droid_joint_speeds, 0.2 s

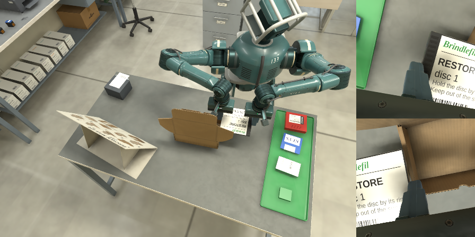R joints 131 47 -112 110 -61 89 -114, 401 -195 152, -1 2 -100, -14 -99 -1, 0. L joints 118 7 -98 82 118 -89 68, 426 -40 154, 0 -1 -100, -10 -100 1, 0. Torso joints 256. Base. Camera 1016 -243 1059, -54 -14 -83, -11 99 -9

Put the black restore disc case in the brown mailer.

[0.00, 0.01, 0.00, 0.01, 0.00, 0.00, 0.00, 1.00, 0.00, 0.00, 0.00, 0.01, 0.00, 0.00, 0.01, 1.00, 0.000, -0.016, -0.044, -0.02]
